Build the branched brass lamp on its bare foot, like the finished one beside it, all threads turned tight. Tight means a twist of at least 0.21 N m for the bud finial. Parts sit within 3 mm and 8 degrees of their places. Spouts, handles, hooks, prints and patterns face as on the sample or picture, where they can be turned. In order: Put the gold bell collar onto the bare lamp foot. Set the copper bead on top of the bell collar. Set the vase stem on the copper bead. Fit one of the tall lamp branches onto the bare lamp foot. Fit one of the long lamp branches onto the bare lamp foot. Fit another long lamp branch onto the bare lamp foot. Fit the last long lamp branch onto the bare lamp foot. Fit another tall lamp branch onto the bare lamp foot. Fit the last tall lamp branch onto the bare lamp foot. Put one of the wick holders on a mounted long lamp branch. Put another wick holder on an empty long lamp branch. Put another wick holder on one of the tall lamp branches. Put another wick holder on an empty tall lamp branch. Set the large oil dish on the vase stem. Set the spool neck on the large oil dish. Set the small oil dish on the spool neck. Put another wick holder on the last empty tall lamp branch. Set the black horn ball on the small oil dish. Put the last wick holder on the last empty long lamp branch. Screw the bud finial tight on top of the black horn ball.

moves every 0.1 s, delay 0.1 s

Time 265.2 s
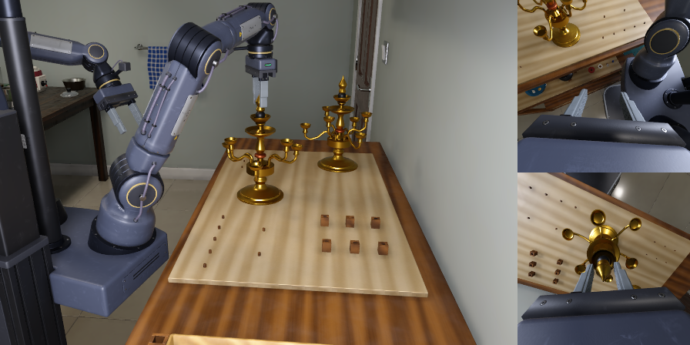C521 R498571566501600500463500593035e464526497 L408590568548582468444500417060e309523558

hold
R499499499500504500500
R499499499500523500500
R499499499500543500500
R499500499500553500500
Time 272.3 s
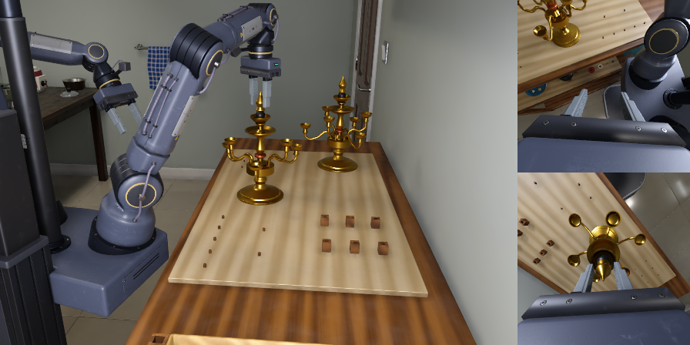C521 R498572566500600500429500570037e465527497 L408590568548582468444500417060e309523558

hold
hold
hold
R498500499500504500500
R498500499500521500500
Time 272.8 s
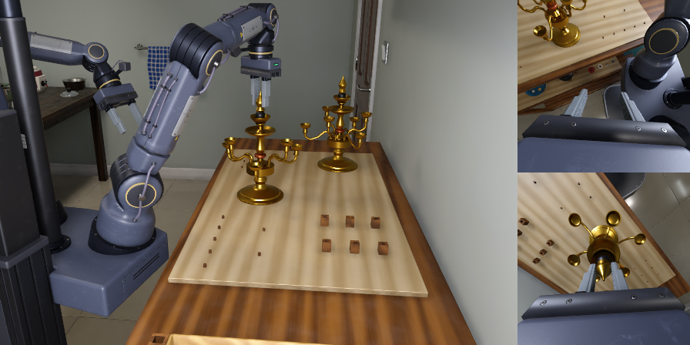C521 R498572566500600500429500571027e465527497 L408590568548582468444500417060e309523558

R498500499500540500500
R498500499500549500500
R498500499500551500500
R498500499500552500500
R498500499500552500500
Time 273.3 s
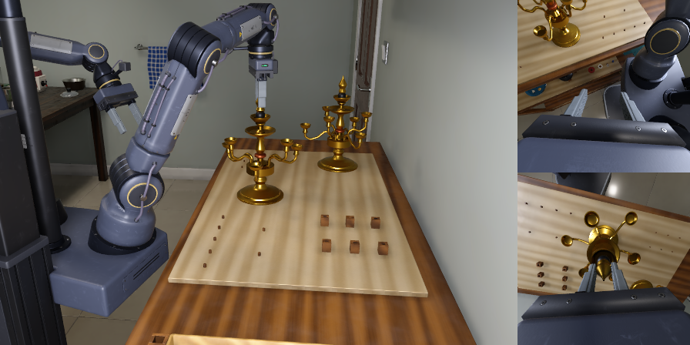C521 R498572566500600500490500599027e464526497 L408590568548582468444500417060e309523558

R498500499500552500500
R498500499500552500500
R498500500500551500500
R498499500500552500500
R498500500500552500500
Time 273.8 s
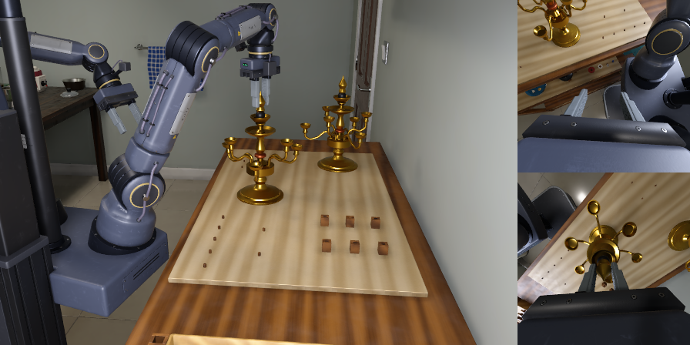C521 R498572566500600500575500566027e462526498 L408590568548582468444500417060e309523558

R498500500500552500500
R498499500501552500500
R498499500501552500500
R499499500501551500500
R499499500500552500500
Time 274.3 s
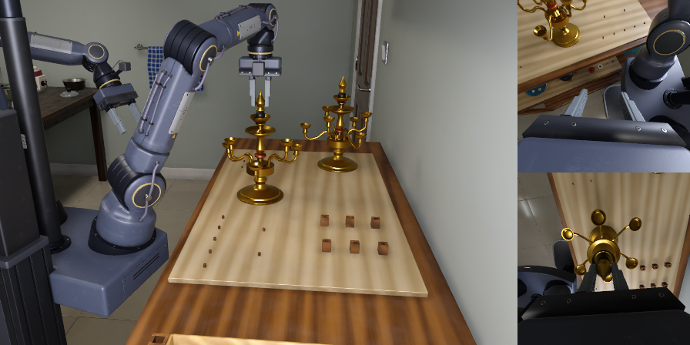C521 R498572566500600500597500477027e462525498 L408590568548582468444500417060e309523558

R499499500500551500500
R499499500501552500500
R499499500501551500500e501500498
R499499500501551500500
R499499500501552500500
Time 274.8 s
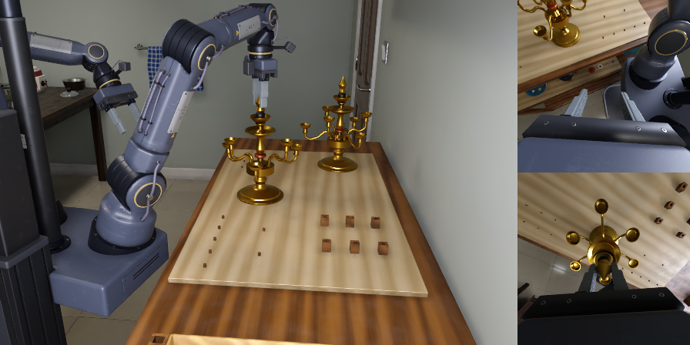C521 R498572566500600500537500407027e461525498 L408590568548582468444500417060e309523558

R499499500501551500500
R499499499501551500500
R499499499501552500500
R499499499501551500500
R499499499500552500500
